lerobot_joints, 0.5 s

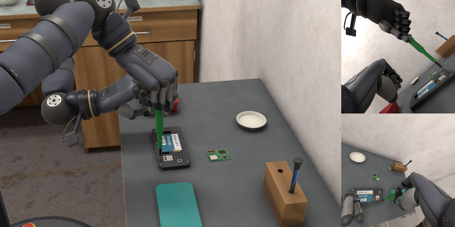R joints 18 35 -52 123 -3 -94 75, 437 -163 1025, 4 -1 -100, 94 -34 4, 3, tips 15 34 124, 16 57 125, 6 45 63, -10 43 56, -22 42 51. L joints 12 -3 -82 62 -85 -90 105, 429 -50 955, 84 25 -49, -51 3 -86, 0, tips 21 -44 80, 18 -48 125, 6 -43 74, -10 -40 67, -22 -39 60. Torso joints 924. Base. Camera 509 -868 1489, -6 83 -56, 100 7 -1
{"right_j1.pos": 17.6, "right_j2.pos": 34.7, "right_j3.pos": -51.5, "right_j4.pos": 123.0, "right_j5.pos": -2.5, "right_j6.pos": -94.3, "right_j7.pos": 74.5, "right_grip.pos": 3, "right_thumb_x.pos": 15.5, "right_thumb_y.pos": 33.6, "right_thumb_z.pos": 124.0, "right_index_x.pos": 15.9, "right_index_y.pos": 57.4, "right_index_z.pos": 125.4, "right_middle_x.pos": 6.4, "right_middle_y.pos": 44.8, "right_middle_z.pos": 63.0, "right_ring_x.pos": -10.3, "right_ring_y.pos": 43.3, "right_ring_z.pos": 56.1, "right_little_x.pos": -22.1, "right_little_y.pos": 41.6, "right_little_z.pos": 50.6, "left_j1.pos": 12.3, "left_j2.pos": -2.8, "left_j3.pos": -82.2, "left_j4.pos": 61.7, "left_j5.pos": -84.9, "left_j6.pos": -90.5, "left_j7.pos": 104.8, "left_grip.pos": 0, "left_thumb_x.pos": 20.9, "left_thumb_y.pos": -44.3, "left_thumb_z.pos": 80.4, "left_index_x.pos": 17.6, "left_index_y.pos": -47.9, "left_index_z.pos": 124.6, "left_middle_x.pos": 6.0, "left_middle_y.pos": -43.4, "left_middle_z.pos": 74.3, "left_ring_x.pos": -10.1, "left_ring_y.pos": -39.8, "left_ring_z.pos": 66.6, "left_little_x.pos": -22.3, "left_little_y.pos": -38.7, "left_little_z.pos": 59.9, "t1.pos": 923.8, "forward.pos": 0.0, "left.pos": 0.0, "turn_left.pos": 0.0}

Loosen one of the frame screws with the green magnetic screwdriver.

{"right_j1.pos": 17.4, "right_j2.pos": 34.7, "right_j3.pos": -51.6, "right_j4.pos": 122.7, "right_j5.pos": -2.7, "right_j6.pos": -93.8, "right_j7.pos": 74.6, "right_grip.pos": 0, "right_thumb_x.pos": 20.1, "right_thumb_y.pos": 61.5, "right_thumb_z.pos": 112.0, "right_index_x.pos": 21.8, "right_index_y.pos": 29.4, "right_index_z.pos": 111.5, "right_middle_x.pos": 6.3, "right_middle_y.pos": 44.3, "right_middle_z.pos": 63.7, "right_ring_x.pos": -10.6, "right_ring_y.pos": 42.7, "right_ring_z.pos": 55.8, "right_little_x.pos": -21.7, "right_little_y.pos": 41.6, "right_little_z.pos": 50.5, "left_j1.pos": 12.3, "left_j2.pos": -2.9, "left_j3.pos": -82.2, "left_j4.pos": 61.7, "left_j5.pos": -84.9, "left_j6.pos": -90.5, "left_j7.pos": 104.8, "left_grip.pos": 0, "left_thumb_x.pos": 21.0, "left_thumb_y.pos": -44.0, "left_thumb_z.pos": 79.8, "left_index_x.pos": 17.2, "left_index_y.pos": -47.6, "left_index_z.pos": 124.3, "left_middle_x.pos": 6.0, "left_middle_y.pos": -43.2, "left_middle_z.pos": 74.8, "left_ring_x.pos": -10.1, "left_ring_y.pos": -39.9, "left_ring_z.pos": 66.5, "left_little_x.pos": -22.1, "left_little_y.pos": -38.9, "left_little_z.pos": 60.0, "t1.pos": 923.8, "forward.pos": 0.2, "left.pos": 0.0, "turn_left.pos": 0.0}
